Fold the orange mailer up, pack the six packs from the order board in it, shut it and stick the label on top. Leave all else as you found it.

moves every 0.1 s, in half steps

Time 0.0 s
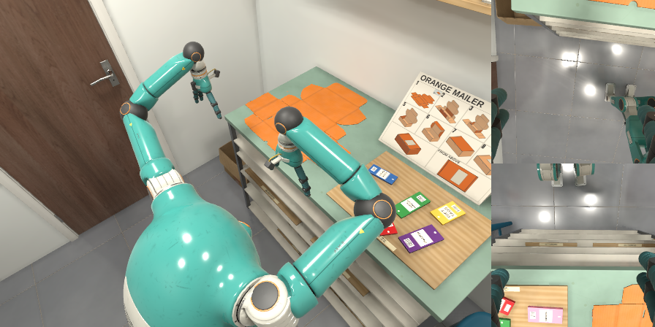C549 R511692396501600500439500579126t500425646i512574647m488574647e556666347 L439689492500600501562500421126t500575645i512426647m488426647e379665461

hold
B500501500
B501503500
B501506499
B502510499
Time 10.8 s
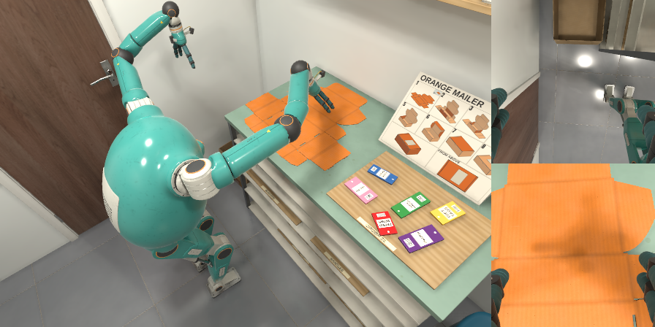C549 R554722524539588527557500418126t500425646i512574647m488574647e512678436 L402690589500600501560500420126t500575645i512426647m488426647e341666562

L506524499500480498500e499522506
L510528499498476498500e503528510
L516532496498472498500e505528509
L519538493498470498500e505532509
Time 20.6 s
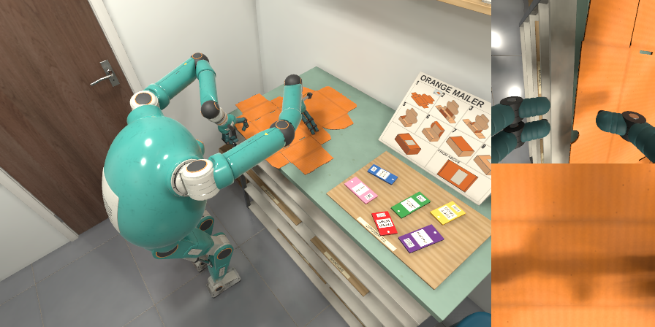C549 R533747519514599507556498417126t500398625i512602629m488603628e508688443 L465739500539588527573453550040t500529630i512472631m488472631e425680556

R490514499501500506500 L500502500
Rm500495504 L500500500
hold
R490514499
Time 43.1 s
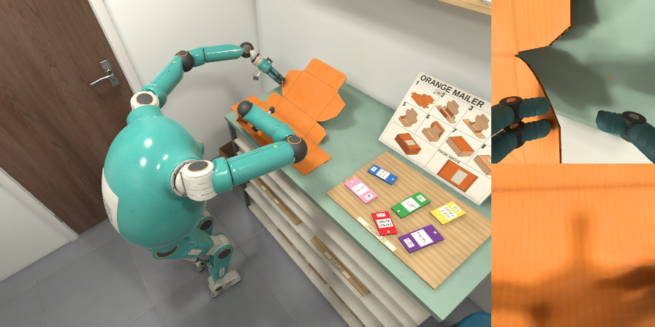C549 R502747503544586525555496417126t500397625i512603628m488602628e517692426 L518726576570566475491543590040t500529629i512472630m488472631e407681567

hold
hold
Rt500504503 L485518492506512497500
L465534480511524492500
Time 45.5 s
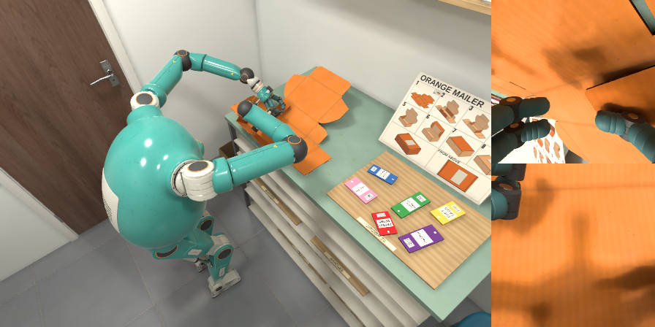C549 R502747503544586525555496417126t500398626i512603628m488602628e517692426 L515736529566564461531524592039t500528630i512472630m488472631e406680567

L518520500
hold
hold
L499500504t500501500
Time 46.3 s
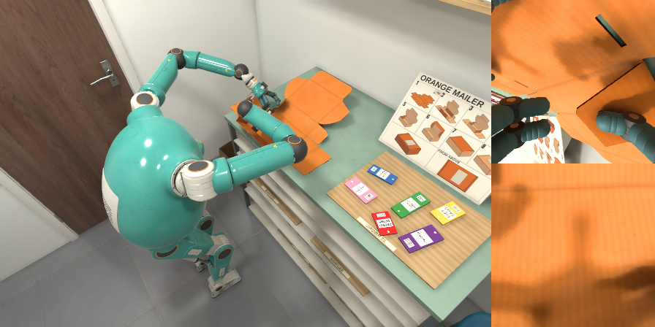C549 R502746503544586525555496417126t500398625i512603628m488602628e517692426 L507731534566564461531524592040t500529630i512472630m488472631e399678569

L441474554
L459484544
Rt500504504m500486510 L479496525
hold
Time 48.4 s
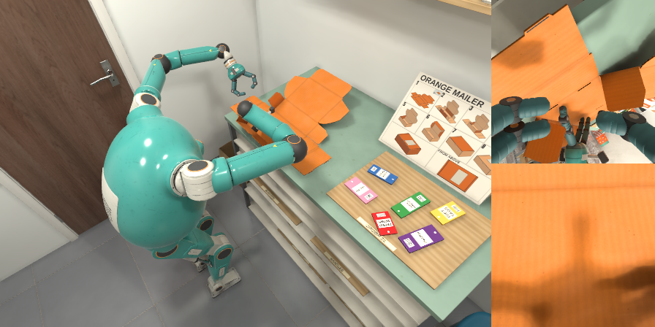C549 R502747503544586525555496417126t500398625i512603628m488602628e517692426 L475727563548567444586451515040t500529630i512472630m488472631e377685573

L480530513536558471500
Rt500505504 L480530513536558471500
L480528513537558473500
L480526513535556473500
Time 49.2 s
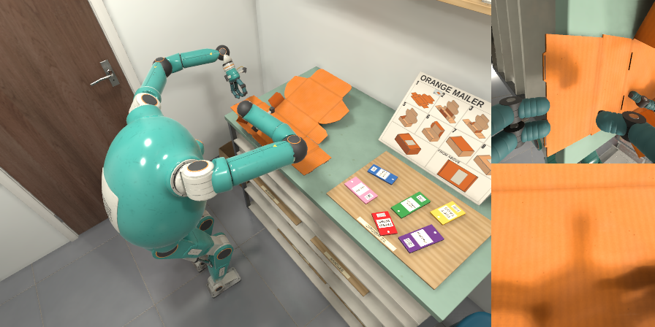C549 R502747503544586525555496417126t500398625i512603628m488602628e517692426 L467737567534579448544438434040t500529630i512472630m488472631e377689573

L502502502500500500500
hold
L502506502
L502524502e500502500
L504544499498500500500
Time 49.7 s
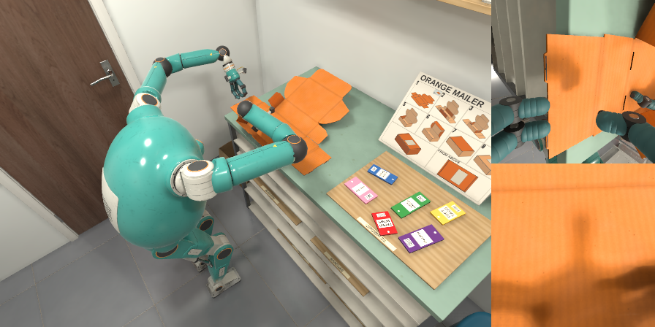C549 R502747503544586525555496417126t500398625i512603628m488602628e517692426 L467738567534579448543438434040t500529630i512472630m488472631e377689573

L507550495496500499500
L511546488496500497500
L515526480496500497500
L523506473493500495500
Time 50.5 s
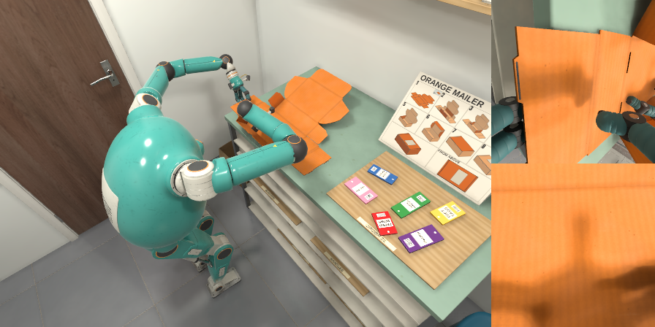C549 R502747503544586525555496417126t500398625i512603628m488602628e517692426 L471743560538572442539430440041t500529630i512471630m488471631e378694572

Rt500506504m500484511 L509464491489500493500i500501500
L513466488485500490500
Rm500484511 L512474486478500487500
Rt500505504 L515476480474500485500
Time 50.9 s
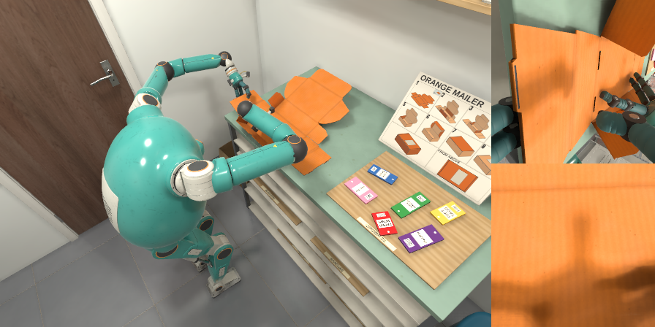C549 R502747503544586526555497417126t500399626i512603628m488603628e517692426 L473736557543562434534422448041t500529630i512471630m488471631e378695572

L522468471480500489500i500501500
L529458462491500493500
L534454453i500502500m500502499
L536458451e520482501
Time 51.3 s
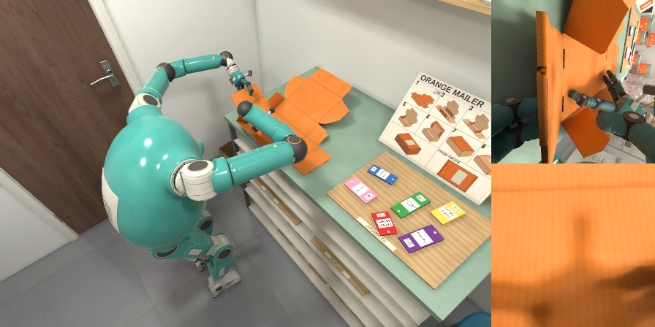C549 R502747503544586526555497417126t500398626i512603628m488603628e517692426 L478727549547553429529415455041t500529630i512471630m488472631e379695572

Rm500483512 L538466449e524484501
Rt500504504 L537474447m500501500e524492499
L537480447e530496498
Rm500482512 L532484455e524498497
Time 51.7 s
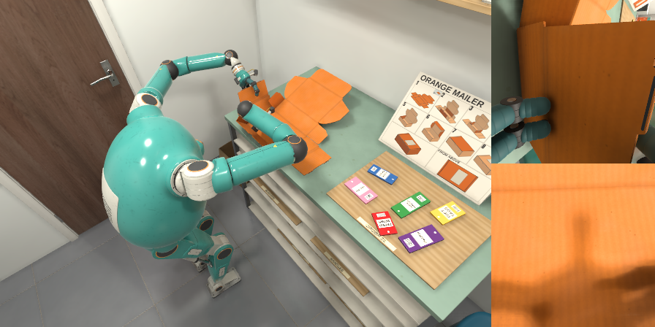C549 R502747503544586526555497417126t500398626i512603628m488603628e517692426 L485721539546553429529415455040t500529630i512472630m488472630e385693572

L507492495e504496499
L479498539m500500501e478494503
L464504563e468494504
Rm500482512 L462510566500500502500i500501500
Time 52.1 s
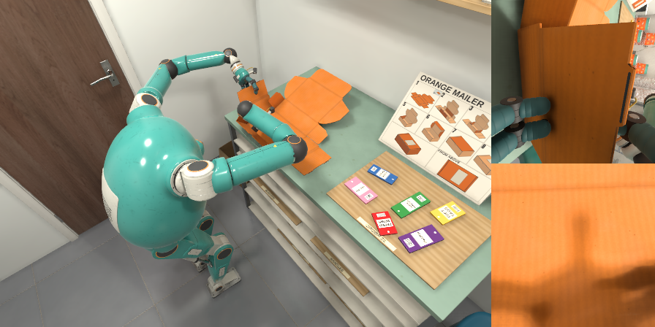C549 R502746503544586526555497417126t500398626i512603628m488603628e517692426 L483719542547553429529415455040t500529630i512472631m488472631e383692572

Rt500504503 L462512564503500504500
L464510561507500505500
L466492559515500510500i500499500
L469476555524500517500
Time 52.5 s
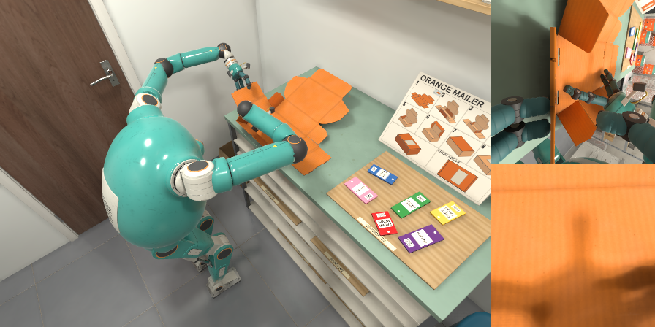C549 R502747503544586525555497417126t500398625i512603628m488603628e517692426 L475720555545559433533419451040t500529630i512473631m488472631e378689573

L474468546529500518500
L479472539524500517500
Rm500481512 L489484524515500510500
hold
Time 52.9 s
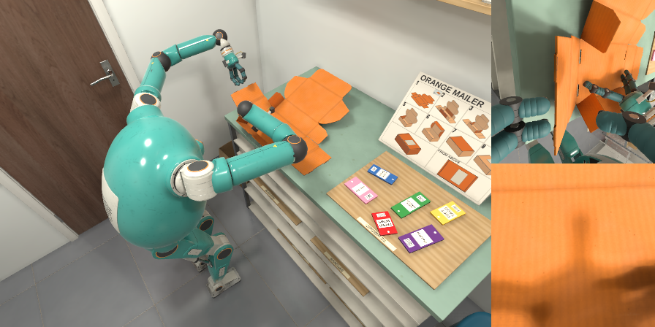C549 R502747503544586525555496417126t500398625i512603628m488603628e517692426 L469714563538574444541433438040t500529630i512472631m488472631e378681573

L502502502
hold
R498528498 L504500499500500502500
R491512493t500505504 L509490491504500503500
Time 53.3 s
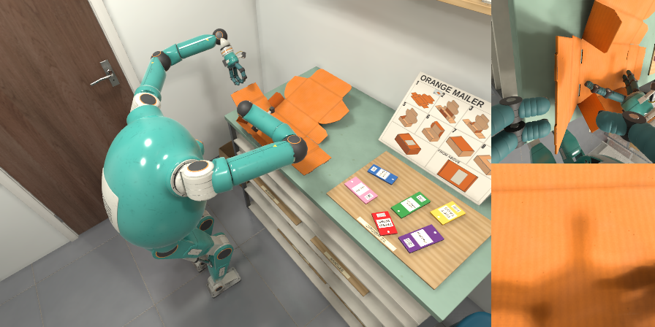C549 R502746503544586525555496417126t500398625i512603628m488602629e517692426 L469714563537575445542434438040t500529630i512472631m488472631e378681573

R480490487 L513478478513500506500
R467460480 L518462465521500509500
R461434477t500500499m500489507 L520450455526498511500
R460420475t500497497m500505497 L524446452526498511500
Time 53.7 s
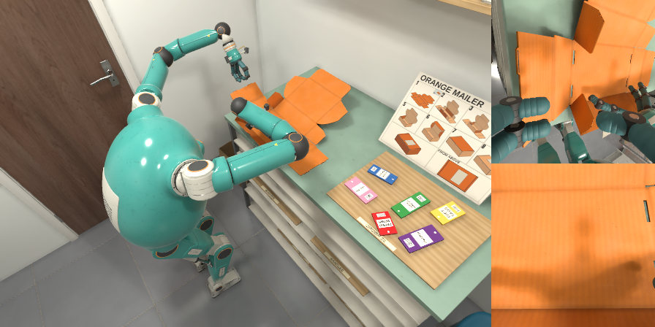C549 R496738499542587527556499417126t500402629i512603628m488586639e517688425 L473706556533583456545445430040t500529630i512472631m488472631e382676572

R462422475t500496497m500514491e499450504 L524450454526498511500
R471438480m500515490e497444504 L519462463521498509500
R478456485m500510493e496444503 L512472472515500506500
R489480491498500500500e498466500 L506488485509500505500
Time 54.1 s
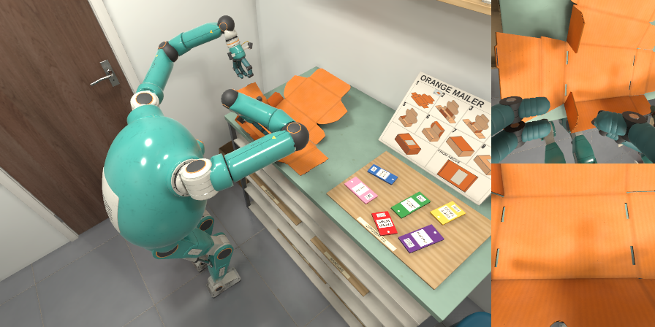C549 R489724495542586528555500417126t500398626i512603628m488600630e517677426 L477697548527591469549459423040t500529630i512472631m488472631e391669570

R496494499
hold
hold
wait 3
L498502500
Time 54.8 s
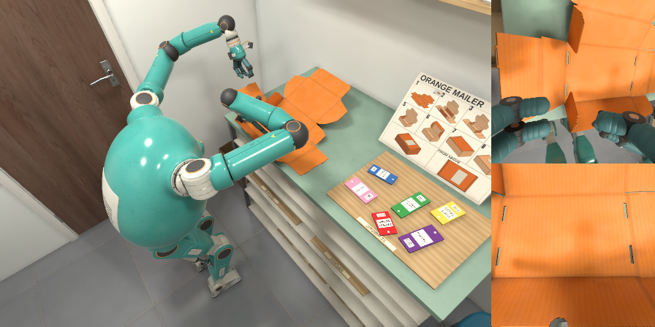C549 R489723495542587527555500417126t500398626i512603628m488601629e517675426 L477697548526592471550461422040t500529630i512472631m488472631e392669570

hold
hold
hold
Lt500503502i500497502m500496502
Lt500520509i500480510m500480510
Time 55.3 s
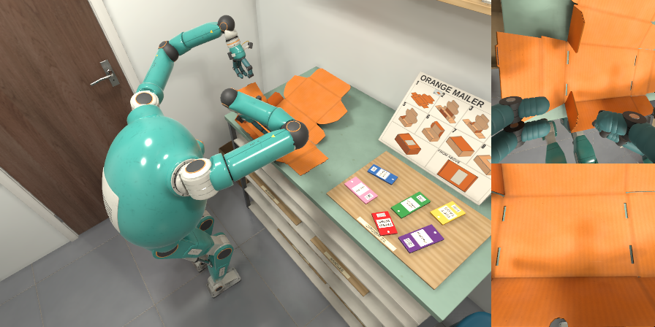C549 R489724495542587527555500417126t500398626i512603628m488601629e517675426 L477697548526592471550461422041t500530630i512471631m488472631e391669570

Lt500546508i500452509m500452509
Lt500559498i500436497m500436497
Lt500552488i500446488m500446488
hold
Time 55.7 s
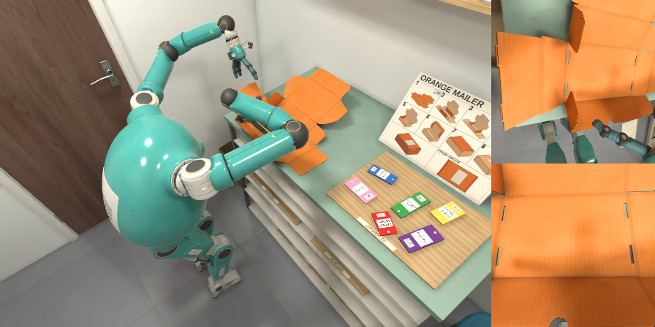C549 R489724495542587527555500417126t500398626i512603628m488601629e517675426 L477697548526592471550461422126t500588634i512409636m488410636e391669570

Lt500514491m500488492
hold
hold
R515494480504510514500t500508508i500490506m500490506 L516504482504500501500
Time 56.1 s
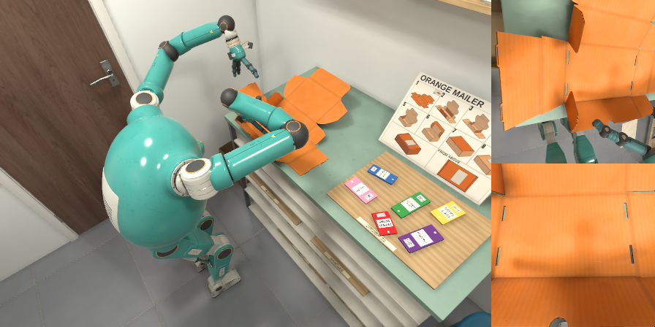C549 R489724494541587527555500416126t500399626i512602629m488601629e517675426 L477697548526592471550461422126t500601626i512398629m488400630e391669570

R531488458508522527500t500512510i500486508m500487508 L533508461511500505500
R544486440511530539500t500512510i500487508m500487508 L549512443517500508500
R551484431514536547500t500514510i500488508m500489508 L556514436521498507500e579480471
R555482426515538548500t500512508i500488508m500488508 L560514434521498507500
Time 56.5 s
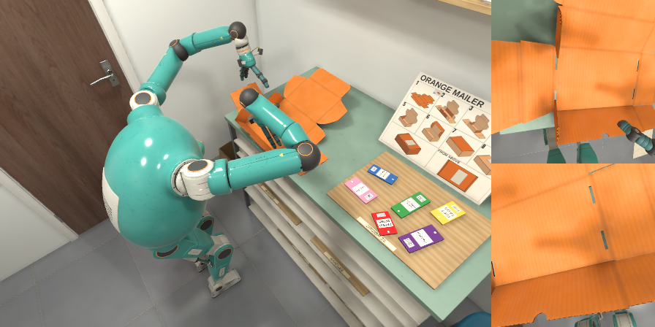C549 R498720481521594528530522407126t500414639i512586639m488586639e523678405 L488700536522596483552474419126t500601626i512398629m488400630e404667566

R553482426515540548500t500513508i500489508m500488508 L560514434521498507500
R553482426515540548500t500512505i500489506m500487506 L560516434521498509500
R553484426515538548500t500509503i500488504m500487503e478494366 L558516434521498509500
R551490429515538548500t500507501i500487502m500488501 L554522436519498508500
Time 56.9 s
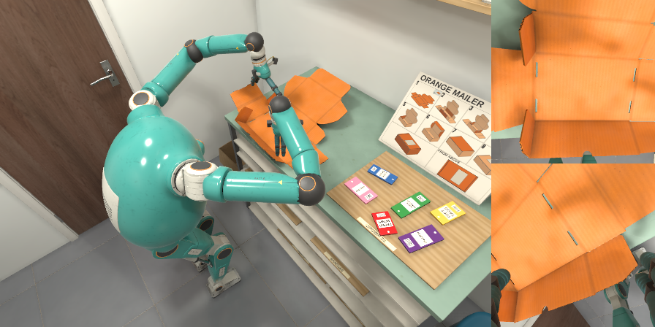C549 R508717465496593537492536407126t500428645i512572646m488570647e521679375 L500703522515599499554491417126t500601626i512398629m488400630e424664555

R548500433515538548500i500488501m500487501 L547532445517500506500
R541518442515538548500t500503500i500488500m500488500 L537550459513500504500
R534534451515538548500t500506500i500488500m500488500 L526564470508500503500
R527552458515538548500t500510500i500489500m500489500 L514582484504500501500
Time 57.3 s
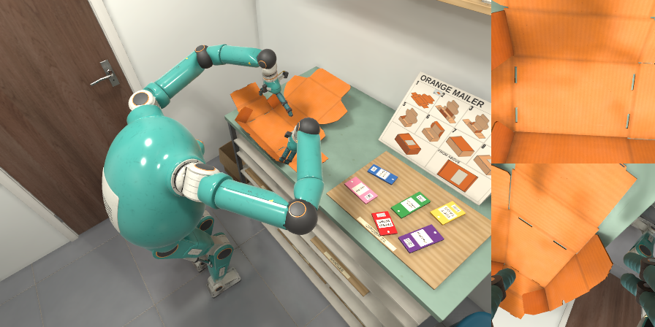C549 R516721454476583551453536419105t500434646i512557647m488555647e513678354 L507715514511599507555500416126t500601626i512398629m488400630e435666545

R520564465514538547500t500511500i500488500m500488500 L505594493
R516572468514538547500t500510500i500488500m500488500 L500600500
R514572470514538547500t500509500i500488500m500488500 L498600500
R507560477511532539500t500508500i500488500m500488500e483510476 L498590498
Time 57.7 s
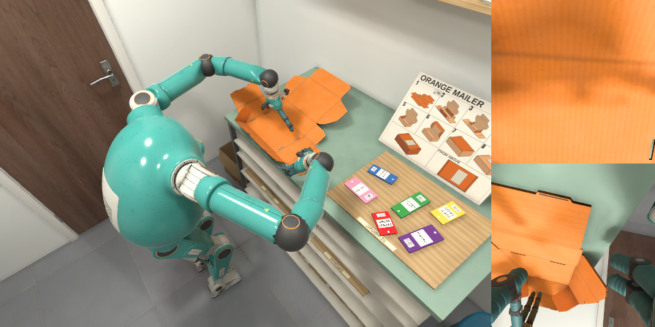C549 R519736447467567567423521440079t500446646i512543647m488541647e506681344 L508736514511599507555500416126t500601626i512398629m488400630e436677546

R494544487508522527500t500509500i500488500m500488500e490504487 L500574498
R478522501504512514500t500510500i500488500m500488500e493500491 L500554500
R467508508t500510500i500488500m500488500 L498540502
R465498511t500510500i500489500m500495500 L500532502
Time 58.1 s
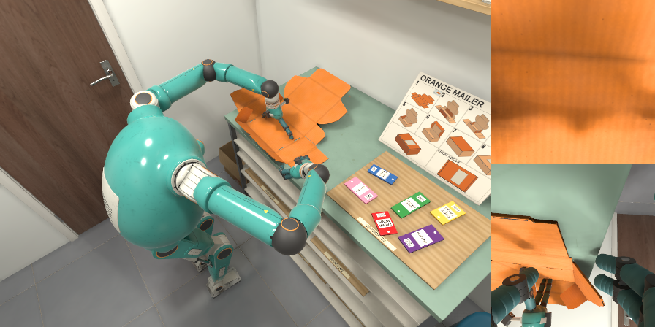C549 R514740448467562571416516447054t500458646i512529647m488527647e504681341 L508746513511599508555500416126t500601626i512398629m488399629e436683546

R467502510t500511500i500495500m500495500 L498538500
R481500509t500512500i500496500m500496500 L498536500
Rt500512500 Lt500501500
Rt500503499i500496499m500497499 L496534503
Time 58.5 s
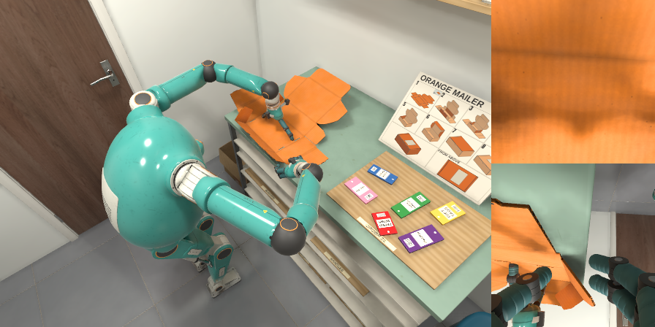C549 R510740449467562571417516447035t500471646i512524647m488523647e504680341 L508747513511599509555501416126t500601626i512397629m488397628e437684545

Rt500512496i500489497m500490497 Lt500502500
Rt500502500i500498500m500499500 Lm500501501
Rt500511498i500494499m500494499 Lt500501500
R504500503t500499502i500505502m500505502 Li500501500
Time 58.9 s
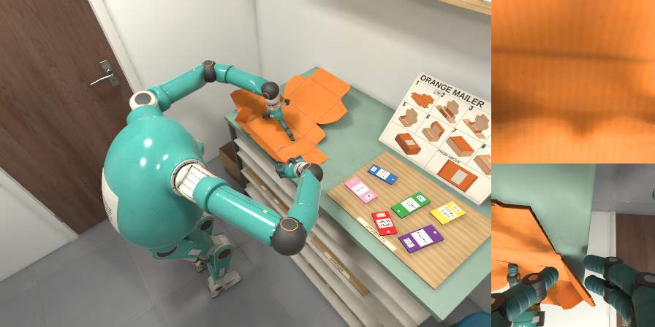C549 R510740449467562571417516447022t500479644i512518646m488518646e504681341 L508747513511599509555501416126t500604625i512397628m488396627e437684545

R507500505t500499501i500505501m500504501 Lt500499501m500502502
Lt500498501m500503502
hold
Lt500498501m500504503
hold
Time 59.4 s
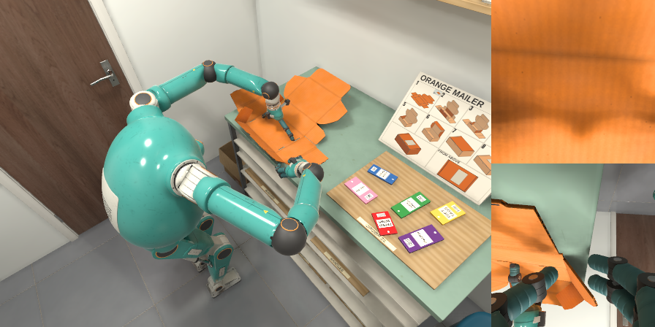C549 R510740449467562571417516447030t500476645i512523647m488523647e505681342 L508747513511599509555501416126t500603625i512398629m488396627e437684545

R493500511
R481500527500504500500 Lm500504503
R477500541
R483498553500502502500 Li500499499m500505504
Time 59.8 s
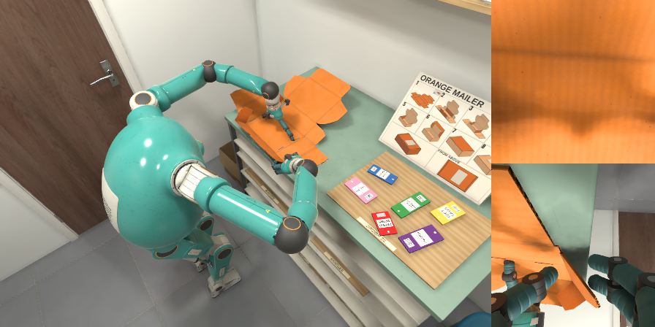C549 R507740455468562572416516449030t500476645i512523647m488523647e506683343 L508747513512599509555501416126t500602625i512398629m488396627e437684545

R504492548500498502500 Lt500498501
R533484536499496504500 Lm500506504
R543476533497494504500
R538468539497492504500 Lm500507505
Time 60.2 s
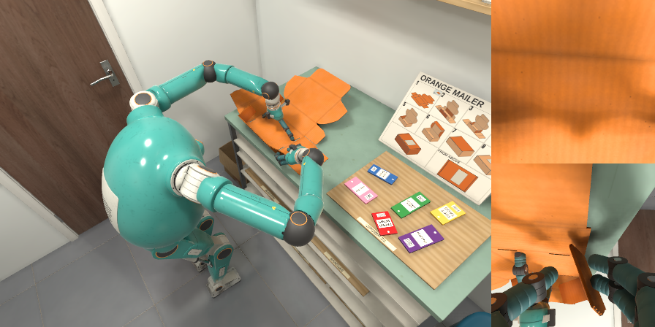C549 R512736463464562570417513445031t500476645i512523647m488525647e511688351 L508747513512599509555501416126t500602625i512398629m488396627e437684545

R524464547497492506500
R513466555497492506500m500497499
R498476561497492504500 Lt500499501m500507505
R486486562497492504500m500496499 Lm500508505
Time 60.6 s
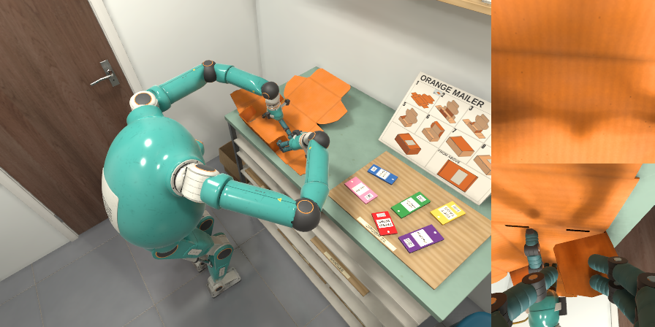C549 R513729474457562566421508440031t500476645i512523647m488524647e517692363 L508747513511599509555501416126t500602625i512398629m488396627e437684545

R476498560497494506500
R467508555497494504500 Lm500508506
R462514545497494504500
R456522536497494504500 Lt500498502
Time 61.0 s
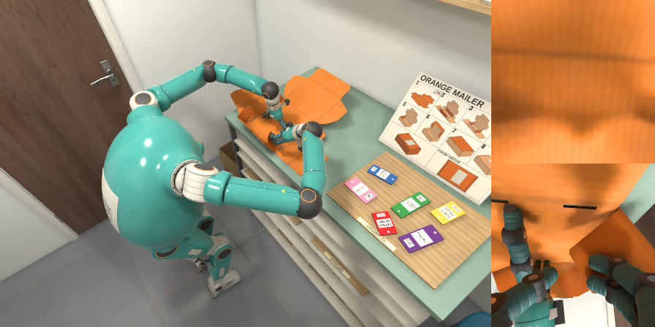C549 R507730484452562562423504436029t500476645i512523647m488521646e521695375 L508747513511599509555501416126t500603625i512398629m488397628e437684545

R457526528499496504500m500501500
R464526517 Lm500508506
R477520507500498500500m500502501 Lt500497502i500498498m500509506
hold
